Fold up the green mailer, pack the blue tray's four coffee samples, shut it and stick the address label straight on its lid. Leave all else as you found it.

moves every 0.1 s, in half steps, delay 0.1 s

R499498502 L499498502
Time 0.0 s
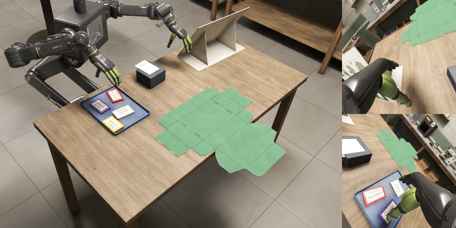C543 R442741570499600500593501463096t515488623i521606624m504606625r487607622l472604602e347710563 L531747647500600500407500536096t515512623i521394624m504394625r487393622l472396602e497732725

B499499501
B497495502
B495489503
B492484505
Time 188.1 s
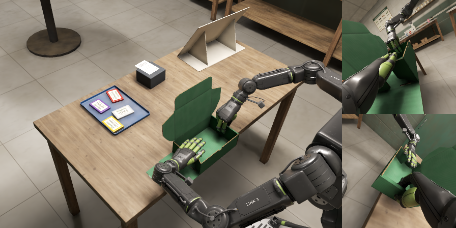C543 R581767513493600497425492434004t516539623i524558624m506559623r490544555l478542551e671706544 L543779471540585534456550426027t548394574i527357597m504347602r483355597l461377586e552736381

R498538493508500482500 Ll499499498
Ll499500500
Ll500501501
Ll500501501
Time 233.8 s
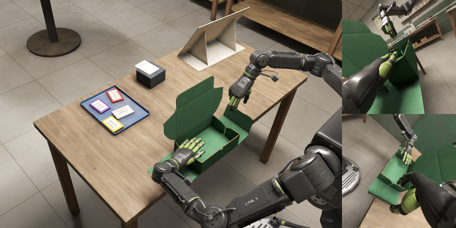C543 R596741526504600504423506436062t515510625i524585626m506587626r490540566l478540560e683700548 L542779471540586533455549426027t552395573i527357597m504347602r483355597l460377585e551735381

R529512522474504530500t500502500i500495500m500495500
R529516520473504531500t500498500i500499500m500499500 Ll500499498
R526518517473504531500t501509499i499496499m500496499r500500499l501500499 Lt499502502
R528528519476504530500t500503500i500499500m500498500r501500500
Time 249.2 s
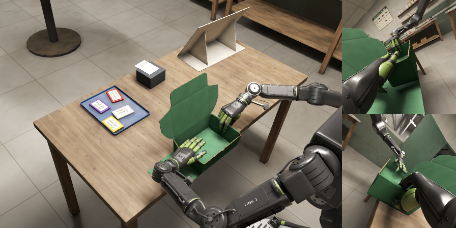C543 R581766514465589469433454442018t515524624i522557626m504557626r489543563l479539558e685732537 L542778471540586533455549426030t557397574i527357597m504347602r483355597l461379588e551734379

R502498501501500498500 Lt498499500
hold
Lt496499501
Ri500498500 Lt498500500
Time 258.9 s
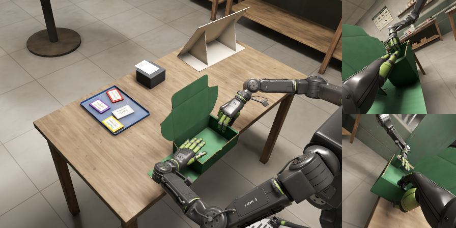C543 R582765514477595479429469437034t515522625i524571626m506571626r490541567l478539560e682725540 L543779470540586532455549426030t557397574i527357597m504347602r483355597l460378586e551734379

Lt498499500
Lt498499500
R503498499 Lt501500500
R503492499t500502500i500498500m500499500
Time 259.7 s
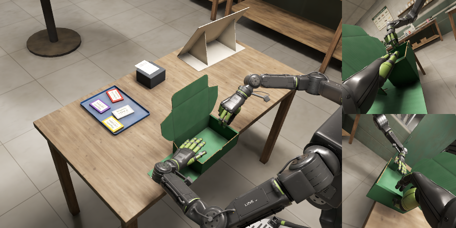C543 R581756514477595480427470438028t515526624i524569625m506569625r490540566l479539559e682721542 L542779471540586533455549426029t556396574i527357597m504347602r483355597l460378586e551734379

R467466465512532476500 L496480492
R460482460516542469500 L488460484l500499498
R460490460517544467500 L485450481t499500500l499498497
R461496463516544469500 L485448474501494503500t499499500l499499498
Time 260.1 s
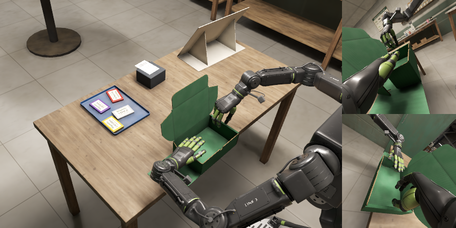C543 R574750507494600493410491457030t515525625i524569626m506570625r490540567l479539560e672709544 L540774468540586533455549426030t557397574i527357597m504347602r483355597l460378586e551732378

R470514470514536475500 L483442459505476506500l500499499
R479530474509524484500 L481434442508458507500l500499499e514436381
R492546487504512493500 L486436439508454507500e521420379
R500558494501504498500 L490442446508458509500l500498497e520408402
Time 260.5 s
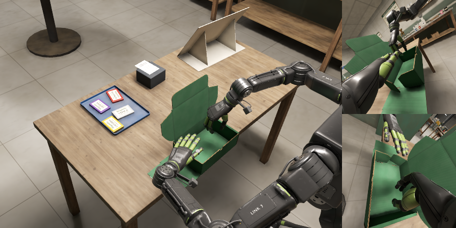C543 R568755501510600501403510478030t515525625i524569626m506570625r490540567l479539560e656704538 L535761459528586544470551419029t556396574i526357597m504347602r483355597l460377585e551723361

R504556501 L492454460508466507500t501500500e516408430
R504538501 L493470475505478504500e511432457
R500518500 L496484486501486503500t501501500l499499499
R501512498 L497488489501490503500t499500500
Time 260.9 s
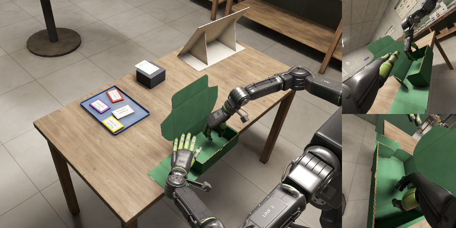C543 R568765501510599501403510479030t515525625i524569626m506570625r490540567l479539560e655709536 L532753451513585552486553417029t557396574i526357597m504347602r483355597l461377586e555705345

R503510499 L498486485504492501500t498499500e507470485
R504510499 L500486487502492501500l500499498e506476489
R504510499 L504488493501492503500t498499500
R502512501 L504488493501492503500e508490488
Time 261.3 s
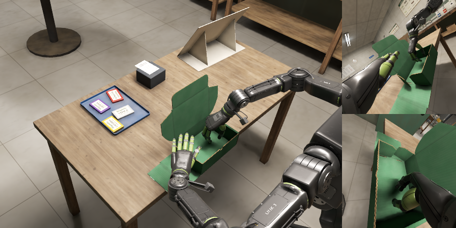C543 R568768501510599501403510479030t515525625i524569626m506570625r490540567l479539560e655711536 L531750448509584554491554416029t556396574i526357597m504347602r483355597l460377585e556698342

R502512501 L501488490502492501500t501501500l500499499e514500483
R502510501 L500486487502492501500t501500500e516504482
R503510499 L500484487501492503500
R503510499 L500484487501490503500l500499498
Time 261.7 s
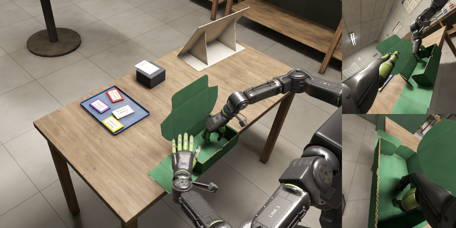C543 R568770501510599501403510479030t515525625i524569626m506570625r490540567l479539560e655712536 L530748447505583555495555417029t556396574i526357597m504347602r483355597l460377585e559697339

R502516501 L499488491
R502522501
R504518499 L502498501499500502500l500499499
Ri500501500 Ll499498498
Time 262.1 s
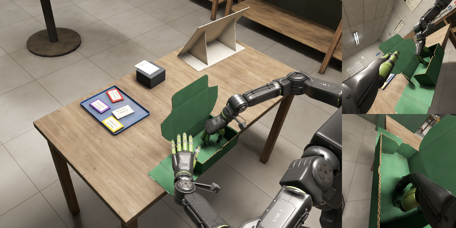C543 R567774500509600501403509479029t515525625i524568625m506569625r490540567l479539560e655714535 L529747445501583556499556417029t556396574i526357597m504347602r483355597l460378586e562699337

R506508502i500502500
Ll500498498
Rm501500500
Ri500503501 Lt506505503i500503504m500501502r500501500
Lt521527517i499512512m501510509r500517514l500506506
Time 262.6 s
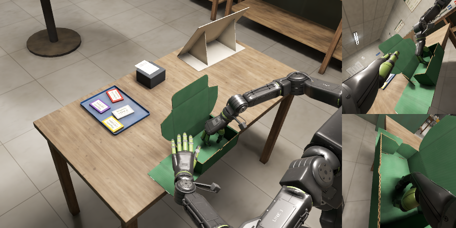C543 R567774500509600501403509479029t515525625i524568625m506569625r490540567l479539560e656715535 L529747445501583555498555417029t556396574i526357597m504347602r483355597l460376584e562699337

Ri500504501m500501501 Lt517556535i498521519m501524518r503563522l503531519
Lt488581545i498528520m502538519r506595493l513570510
Lt443589533m501535513r507581458l518575475
Ri500504501 Lt448560515i499517508r503538448l511549460
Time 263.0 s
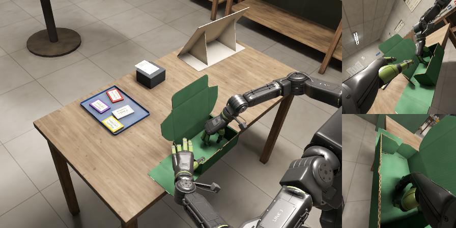C543 R567774500509600501403509479029t515525625i523568625m507569625r490540567l479539560e656715535 L529747445501583555498555417059t574449609i525377616m506372620r487422618l467412603e562699337

Lt463533500l508514470
Ri501505502m500502501 Lt487512497r500500491l504501490
Lt493505498r500500498l502500495
L503498499l501499496e505510497
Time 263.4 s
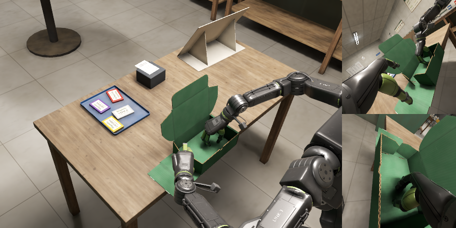C543 R567774500509600501403509479029t515525625i523568625m506569625r490540567l479539560e656715535 L529747445501583555498556417096t518510624i523398625m506393625r490460567l478462564e562699337

Ri501506501 Ll500500498e509526497
Ll500500499e511534497
L500496500l500500499e513538498
Ri501507501 Le515542498
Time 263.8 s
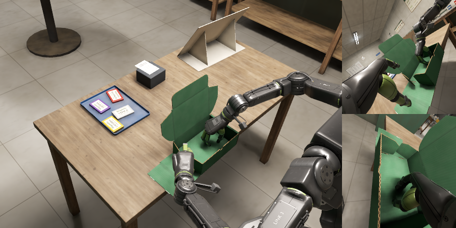C543 R567774500509600501403509479029t515525625i524568626m507570626r490540567l479539560e656715535 L530747445501583556498556417096t515512623i523398626m506393625r490460566l479461561e563703336

L501498498e516546501
Rm499501500 Le518552503
Le519556506
L500498500e522560511
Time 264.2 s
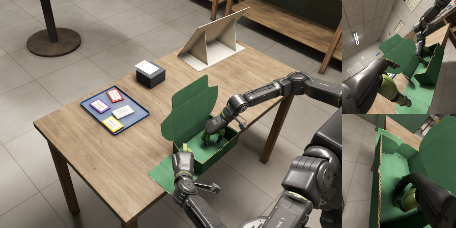C543 R568774500509600501403509479030t515525625i524568626m507570626r490540567l479539560e656715535 L530747445501583556498556417096t515512623i523398626m506393625r490460566l479461560e567713336

Ri500508501 Le522562515
L500498500499498502500e523564520
Rm501500500 L501498498e525568527
Ri501508501 Le525568533
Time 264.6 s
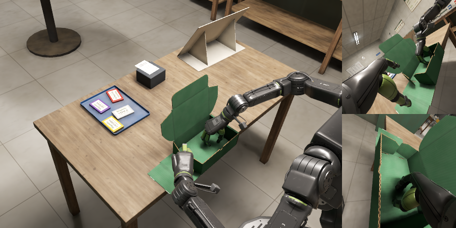C543 R568774500509600501403509479030t515525625i523568625m505570625r490540567l479539560e656715535 L529747445501583556499556417096t515512623i523398626m506393625r490460566l479461560e571727340

Le523568541
L500498500e523566547
Ri501508501 L501498498t500498501i500499500m500501500e521562553
R504508501 L496516511496488499500t500482502i500509500m500512500e524550543
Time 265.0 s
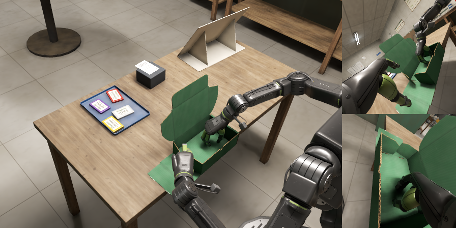C543 R568774500509600501403509479030t515525625i524569625m506570625r490540567l479539560e656715535 L530747445501583556499556417096t515512623i523398626m506393625r490460566l479461560e576741348

Rm500499500 L489540530494470498500e527536527
L485554541492458500500i500509499m500512500e528528517
L482558543490454499500t500490499i501509499m500512500e527530521
L482558545492454500500t500488500i501511500m500512500e530538537
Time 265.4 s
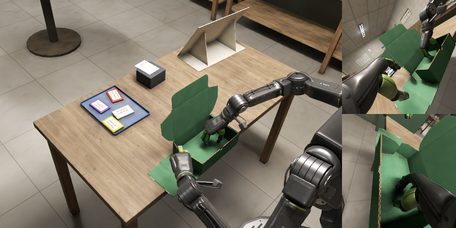C543 R568774500509600501403509479030t515525625i524569625m507570625r490540567l479539560e656715535 L527753449494585553511553416075t515496625i523407626m506404625r490460566l479461560e582750356

Rm500500501 L482556545492454500500t500488500i500512500m500512500e538548558
Ri501508502 L497546543494466500500t500496500i500511500m500512500e540544559
L519534540497484501500t500498500i500505500m500505500
L530520532t500502500i500501500
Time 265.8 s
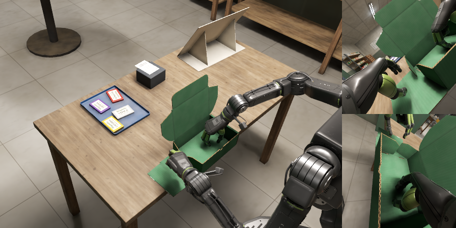C543 R568774500509600501403509479030t515525625i524569625m506569625r490540567l479539560e656715535 L523766458480588542539547421048t515483625i524421625m506419625r490460566l479461560e589759366

L531508527500498500500t500490499i499505500m500504499r500500499l500500499
L530502526t500497500i500502500m500503500r500501500l501500500
L528500525t501487498i499507499m500507499r500500499l501500499
Ri501509501 L528500525t500503500i500499500m500500501r500500501l500500501
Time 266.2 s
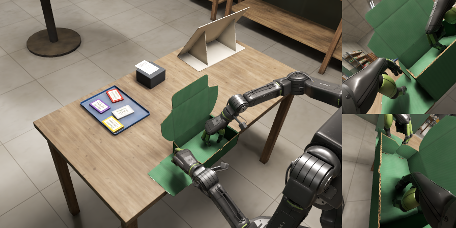C543 R568774500509600501403509479030t515525625i524569625m507569626r490540567l479539560e655715535 L530770465478589541542547422036t515478624i523427625m506426625r490460566l479461559e594763372

L530498526
L508494507t499506501
L479488479
Rm499501500 L461480456502506501500
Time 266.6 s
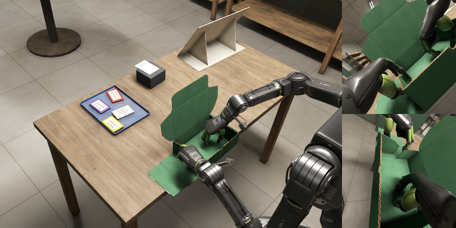C543 R568774501509600501403509479030t515525625i524570625m507569626r490540567l479539560e655715535 L534769470478588541542547422038t515480624i523427625m506426626r490460566l478461560e597764375

L464470447502512501500e457466443
L478456443504526501500e459462443
Ri501508502 L496440438508542502500e465464451
L506428433510552503500e462460454
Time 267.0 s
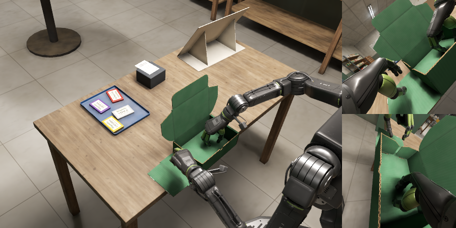C543 R568774500509600501403509479030t515525625i524570625m506569625r490540567l479539560e656715535 L527763459482588544534548419039t515481625i523426625m506426626r490460566l478461560e588758364

L511420432511558504500e453456462
Ri501508501m501500500 L509432444510548503500
L505462472506526502500
hold
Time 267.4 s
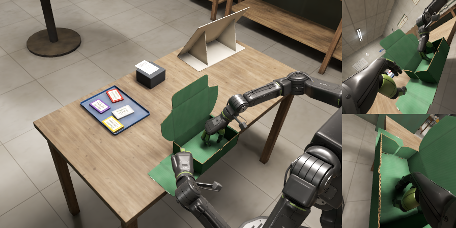C543 R568774500509600501403509479030t515525625i524569626m506570625r490540567l479539560e656715535 L529748445498583555502555417039t515481625i523426625m506426626r490460566l478461560e580750356

hold
L502500501
Rm500499500 L502508494504490499500t500510500i500490500m500490500
L502528486518472503500t500521500i500478500m500478500
